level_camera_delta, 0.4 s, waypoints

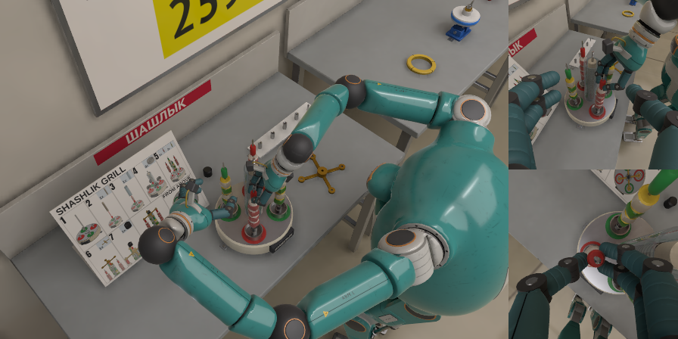R 4 1055 700, -43 90 3, -1 -4 100, 9, tips 0 -13 145, 12 15 146, -12 12 147. L -92 883 589, 38 47 80, 90 0 -43, 73, tips 0 45 146, 12 -44 147, -12 -44 147. Base. Camera 1334, 0 80 60, 100 0 0

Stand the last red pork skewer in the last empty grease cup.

R500500500500500500510t500495500i500505500m500506500 L500500500500500500501t500500500i500500500m500500500 B500500500
